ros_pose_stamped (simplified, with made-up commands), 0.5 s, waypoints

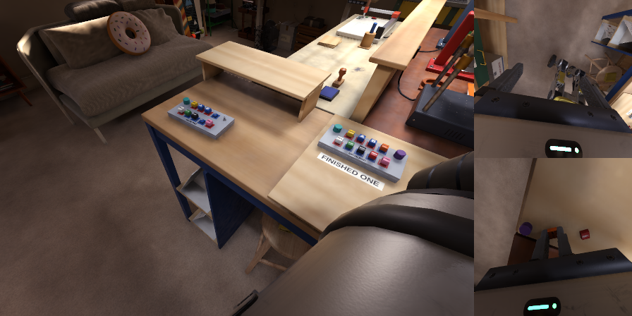R -37 -733 37, 0 0 -100, 58 81 0, 17. L 290 340 315, 0 0 -100, 30 -96 0, 110. Base. Head -34 49. Camera 105 -44 435, 55 -37 -75, -56 -83 0
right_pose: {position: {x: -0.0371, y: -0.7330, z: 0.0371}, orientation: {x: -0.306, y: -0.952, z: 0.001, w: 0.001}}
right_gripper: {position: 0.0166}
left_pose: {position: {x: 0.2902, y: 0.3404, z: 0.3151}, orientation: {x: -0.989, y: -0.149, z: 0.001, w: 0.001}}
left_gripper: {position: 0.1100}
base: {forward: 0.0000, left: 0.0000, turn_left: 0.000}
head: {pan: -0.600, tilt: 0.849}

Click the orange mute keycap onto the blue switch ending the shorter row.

right_pose: {position: {x: 0.0291, y: -0.6871, z: 0.0733}, orientation: {x: -0.073, y: -0.997, z: -0.001, w: 0.000}}
right_gripper: {position: 0.0074}
left_pose: {position: {x: 0.2903, y: 0.3406, z: 0.3150}, orientation: {x: -0.988, y: -0.152, z: 0.001, w: 0.000}}
